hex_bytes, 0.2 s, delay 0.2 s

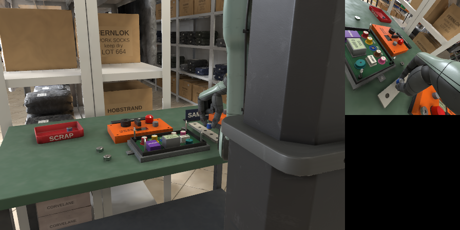R 136 311 961, 0 100 0, -75 0 66, 4, tips 20 39 149, 21 72 150, 8 54 77, -13 51 68. Base. Camera 367, 0 28 96, 100 0 0

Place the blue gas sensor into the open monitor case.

9768E677581B7FC719FFF800800800800800800800800800800800800800800800
